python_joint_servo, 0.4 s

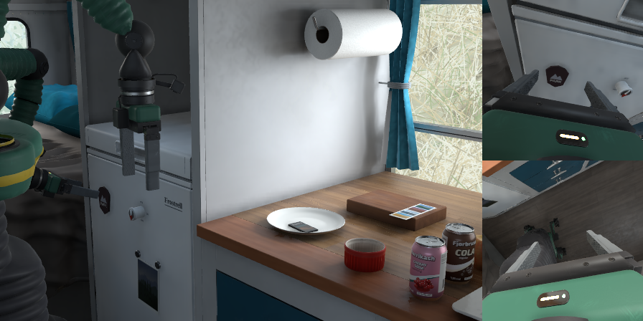R joints 14 6 -10 136 2 39 -25, 325 -310 986, 0 0 -100, 0 -100 0, 110. L joints 40 86 -11 116 -33 -92 -4, 438 429 754, 92 14 -38, 14 -99 -3, 110. Torso joints 662. Base. Camera -115 -1411 1307, 50 83 -24, 85 -52 0
right.servo_j([0.244, 0.099, -0.171, 2.367, 0.030, 0.678, -0.437])
right.gripper.move(0.110)
left.servo_j([0.694, 1.498, -0.185, 2.024, -0.582, -1.604, -0.078])
left.gripper.move(0.110)
torso.move(0.662)
base.move(0.000, 0.000, 0.000)

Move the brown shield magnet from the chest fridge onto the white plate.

right.servo_j([0.243, 0.100, -0.170, 2.367, 0.029, 0.677, -0.436])
left.servo_j([0.842, 1.903, -0.163, 1.533, -0.638, -1.815, -0.053])
